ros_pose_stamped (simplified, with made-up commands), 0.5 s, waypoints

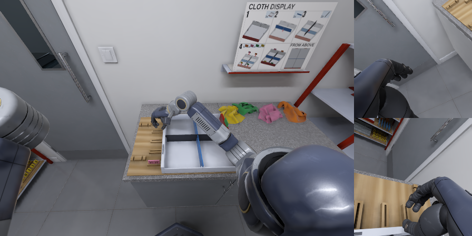R 552 -158 141, 6 6 -100, 79 60 8, 20, tips 15 29 124, 24 64 125, 6 64 125, -10 40 66, -21 39 59. L 357 383 264, -1 0 -100, -94 34 0, 96, tips 15 12 123, 21 -106 124, 4 -106 125, -13 -107 122, -28 -104 102. Base. Head -26 44. Camera 107 -37 645, 64 -32 -70, -44 -90 0
right_pose: {position: {x: 0.5524, y: -0.1576, z: 0.1414}, orientation: {x: 0.443, y: 0.895, z: 0.040, w: 0.015}}
right_gripper: {position: 0.0198}
right_thumb: {thumb_x: 0.0150, thumb_y: 0.0293, thumb_z: 0.1244}
right_index: {index_x: 0.0236, index_y: 0.0641, index_z: 0.1255}
right_middle: {middle_x: 0.0061, middle_y: 0.0642, middle_z: 0.1249}
right_ring: {ring_x: -0.0098, ring_y: 0.0404, ring_z: 0.0657}
right_little: {little_x: -0.0210, little_y: 0.0393, little_z: 0.0594}
left_pose: {position: {x: 0.3566, y: 0.3830, z: 0.2637}, orientation: {x: 0.575, y: -0.818, z: 0.000, w: 0.003}}
left_gripper: {position: 0.0960}
left_thumb: {thumb_x: 0.0151, thumb_y: 0.0120, thumb_z: 0.1231}
left_index: {index_x: 0.0211, index_y: -0.1057, index_z: 0.1242}
left_middle: {middle_x: 0.0040, middle_y: -0.1062, middle_z: 0.1253}
left_ring: {ring_x: -0.0125, ring_y: -0.1069, ring_z: 0.1215}
left_little: {little_x: -0.0281, little_y: -0.1044, little_z: 0.1022}
base: {forward: 0.0000, left: 0.0000, turn_left: 0.000}
head: {pan: -0.459, tilt: 0.772}

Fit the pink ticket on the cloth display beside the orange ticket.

right_pose: {position: {x: 0.4914, y: -0.1105, z: 0.1363}, orientation: {x: 0.686, y: 0.726, z: 0.033, w: 0.027}}
right_gripper: {position: 0.0199}
right_thumb: {thumb_x: 0.0150, thumb_y: 0.0292, thumb_z: 0.1245}
right_index: {index_x: 0.0229, index_y: 0.0640, index_z: 0.1254}
right_middle: {middle_x: 0.0061, middle_y: 0.0643, middle_z: 0.1249}
right_ring: {ring_x: -0.0098, ring_y: 0.0404, ring_z: 0.0655}
right_little: {little_x: -0.0208, little_y: 0.0393, little_z: 0.0593}
left_pose: {position: {x: 0.3565, y: 0.3833, z: 0.2635}, orientation: {x: 0.575, y: -0.818, z: 0.000, w: 0.003}}
base: {forward: -0.0001, left: 0.0000, turn_left: 0.000}
